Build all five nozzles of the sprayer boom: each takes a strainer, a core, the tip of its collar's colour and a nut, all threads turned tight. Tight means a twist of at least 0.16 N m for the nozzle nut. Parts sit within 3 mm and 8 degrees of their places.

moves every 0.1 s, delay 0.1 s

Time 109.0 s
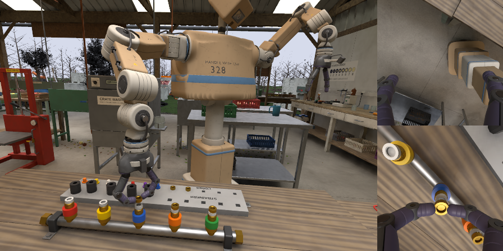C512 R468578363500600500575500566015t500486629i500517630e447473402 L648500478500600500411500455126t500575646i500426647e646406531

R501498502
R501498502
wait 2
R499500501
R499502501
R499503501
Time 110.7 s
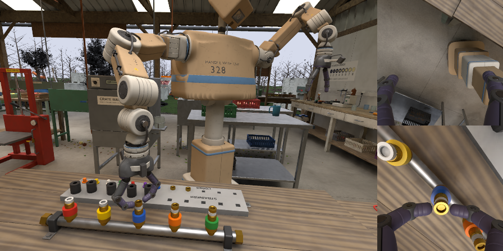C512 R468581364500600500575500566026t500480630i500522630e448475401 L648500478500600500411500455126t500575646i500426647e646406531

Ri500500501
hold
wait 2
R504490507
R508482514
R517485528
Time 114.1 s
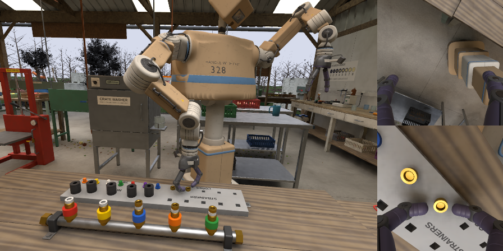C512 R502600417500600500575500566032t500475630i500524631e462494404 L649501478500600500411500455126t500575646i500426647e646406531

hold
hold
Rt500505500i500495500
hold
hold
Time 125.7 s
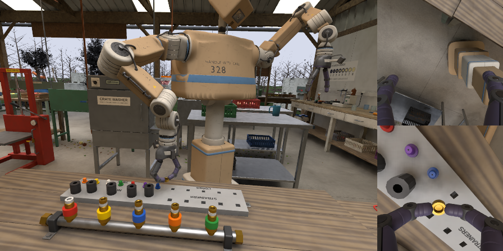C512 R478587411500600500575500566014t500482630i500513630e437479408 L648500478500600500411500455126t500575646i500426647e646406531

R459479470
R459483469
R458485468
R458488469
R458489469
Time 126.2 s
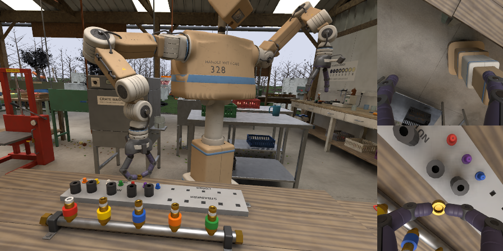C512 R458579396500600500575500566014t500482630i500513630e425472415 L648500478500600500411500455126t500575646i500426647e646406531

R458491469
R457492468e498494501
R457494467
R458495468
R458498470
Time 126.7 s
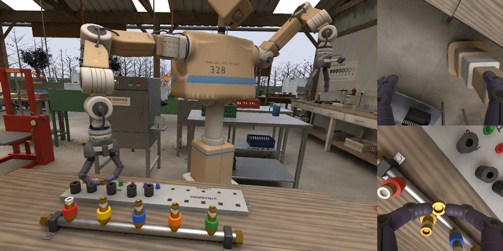C512 R435576379501600500575499566014t500482630i500513630e421469418 L648500478500600500411500455126t500575646i500426647e646406531

R460500471
R470503478
R480505485
R489503493
hold
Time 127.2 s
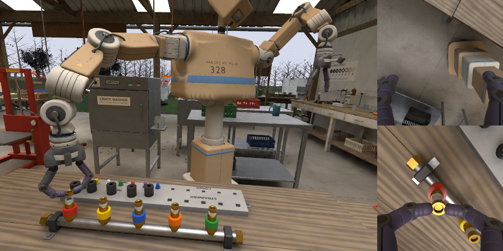C512 R419578367501600501575499566014t500482630i500513630e429473412 L648500478500600500411500455126t500575646i500426647e646406531

hold
hold
R501500502
R502502502
R502503502
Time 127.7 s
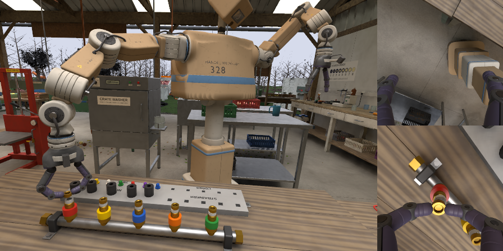C512 R419578367500600500575500566014t500482630i500513630e430474412 L648500478500600500411500455126t500575646i500426647e646406531

R501504502
R501503502
R501502502t500513492i500479486
Rt500505498i500492496
Rt500499500i500501500
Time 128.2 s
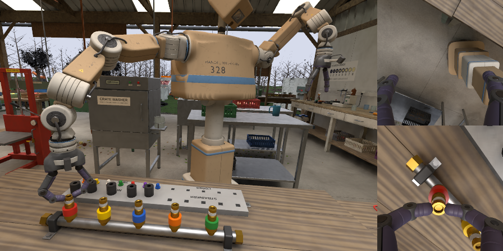C512 R419581367500600500575500566014t500482630i500513630e431476411 L648500478500600500411500455126t500575646i500426647e646406531

Rt500497500i500503500
Rt500495500i500505500
Rt500492500i500510500
Rt500496500i500508500
Rt500499500i500505500
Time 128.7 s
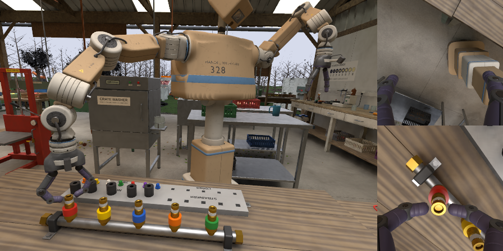C512 R419581367500600500575500566029t500475630i500521631e431476411 L648500478500600500411500455126t500575646i500426647e646406531

R500498501
Rt500501500
R501497502
R501492502
R500486502
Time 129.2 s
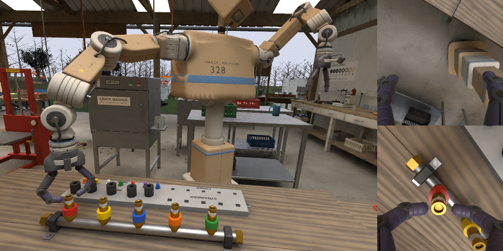C512 R419580367500600500575500566031t500475630i500524631e431476411 L648500478500600500411500455126t500575646i500426647e646406531

R500481501
R500479502
R501481502
R501485502
hold
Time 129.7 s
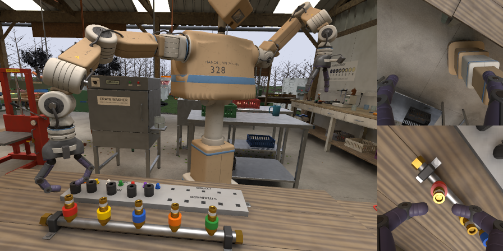C512 R419572367500600500575500566031t500476630i500524631e427471413 L648500478500600500411500455126t500575646i500426647e646406531

R500496501
R500498502
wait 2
Rt500495506i500506506
Rt500483514i500521515
Rt500465516i500538516
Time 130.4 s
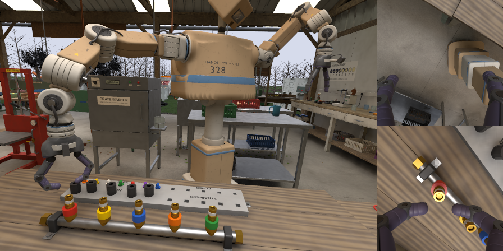C512 R419571367500600500575500566034t500474632i500525632e427470413 L648500478500600500411500455126t500575646i500426647e646406531

Rt500461509i500541508
Ri500528501
Rt500484499
Ri500505499
hold
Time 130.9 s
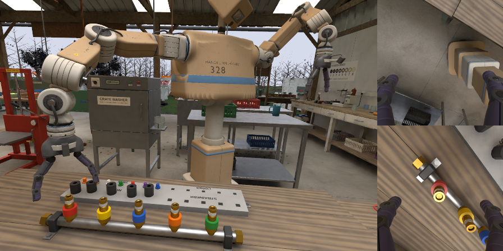C512 R419571367500600500575500566126t500427647i500573647e427470413 L648500478500600500411500455126t500575646i500426647e646406531

R501497503t500505500i500494500
R504495507500502500500t500512499i500488500
R507493512500505500500t500511499i500488500
R508494516500507500500t500509500i500489500
R509497519500507500500t500507500i500489500
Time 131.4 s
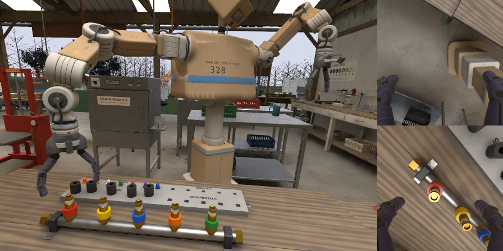C512 R421569370500600500578500563107t500438646i500561647e424468415 L648500478500600500411500455126t500575646i500426647e646406531

R509500519500507500500t500506500i500489500
R509502519500507500500t500505500i500489500
R509503519500507500500t500506500i500488500
R510503519500506500500t500507500i500488500
R510503519500506499500t500508500i500488500
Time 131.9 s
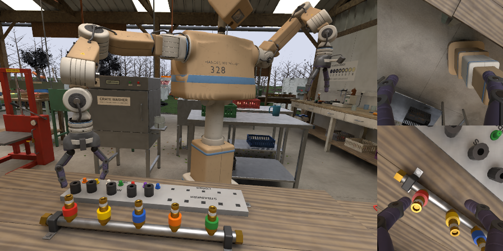C512 R426571380499600500586501551077t500449646i500542647e417467423 L648500478500600500411500455126t500575646i500426647e646406531

R509503519500507499500t500508500i500488500
R509503519500507500500t500508500i500488500
R509504518500507500500t500508500i500488500
R509504518500507500500t500511500i500487500
R508504518500507500500t500512500i500494500
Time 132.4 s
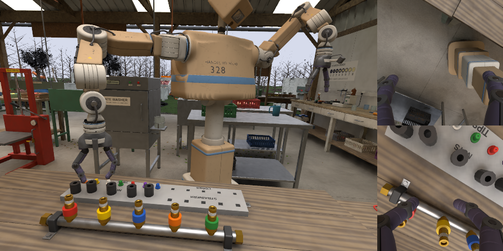C512 R430573388500600500591501541049t500461646i500526647e415467426 L648500478500600500411500455126t500575646i500426647e646406531

R509504519500507500500t500512500i500494500
R509505518500506499500t500512500
R509505518500506499500t500503499i500494498
R509505518500507500500t500512496i500481493
R509505518500507500500t500504499i500496499
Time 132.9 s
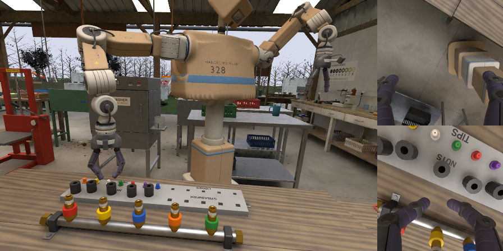C512 R435577397500600500595500530024t500476646i500517646e413467428 L648500478500600500411500455126t500575646i500426647e646406531

R509505518500507500500t500511497i500488495
R508506518500507500500t500499502i500510503
R508506518500506500500
R509506517500506499500
R509506518500507499500
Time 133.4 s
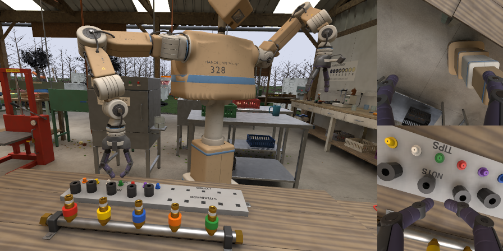C512 R439580406499600500598501518017t500482646i500516646e413468429 L648500478500600500411500455126t500575646i500426647e646406531

R508506518500507500500
R508507518500507500500
R509507517500507500500
R508508517500507500500
R508508516500507500500
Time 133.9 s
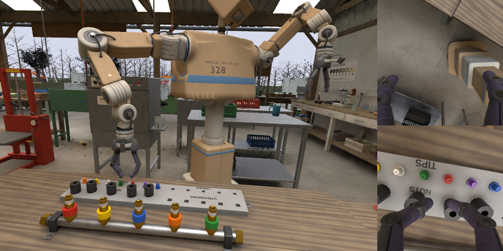C512 R444585414500600500600500505020t500481646i500518646e414470428 L648500478500600500411500455126t500575646i500426647e646406531

R508509516500507500500
R507510514500506500500
R505510512500505500500
R503506508500504499500
hold
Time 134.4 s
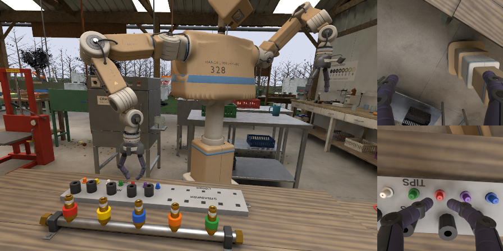C512 R447591421500600500600500494020t500481646i500518646e416474425 L648500478500600500411500455126t500575646i500426647e646406531

R500499501
hold
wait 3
R500499500
hold
hold
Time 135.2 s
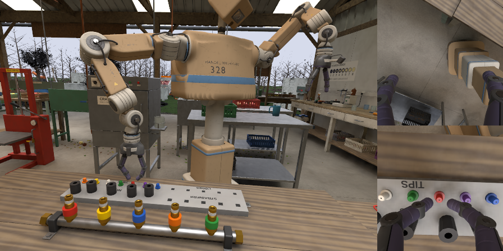C512 R447591421500600500600500493020t500481646i500518646e416474425 L648500478500600500411500455126t500575646i500426647e646406531

hold
R499499500
R499501499
R499504500
R500507501
R500508501
R500507501
